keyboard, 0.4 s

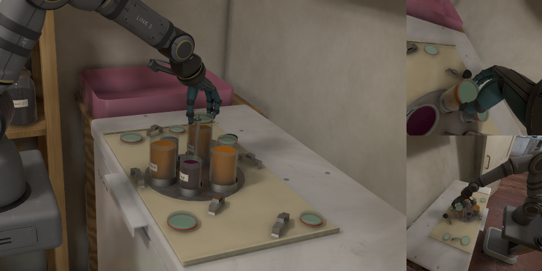R 17 434 1151, 0 100 0, 68 0 74, 53, tips 13 6 105, 17 72 105, 3 71 105. Base. Camera 562, 2 39 92, 100 -5 0

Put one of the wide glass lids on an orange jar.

> f10 x15
